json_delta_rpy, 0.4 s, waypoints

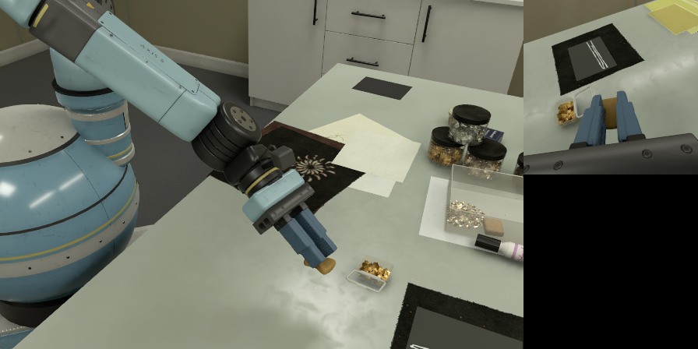R 468 -730 97, 44 -71 -55, -85 -53 0, 19. Camera 229 -1214 582, 25 80 -55, 96 -29 1

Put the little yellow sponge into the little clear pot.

{"arm": {"position": {"x": 82.9, "y": 11.2, "z": -11.7}, "rotation": {"roll": 0.0, "pitch": -0.2, "yaw": 7.3}}}
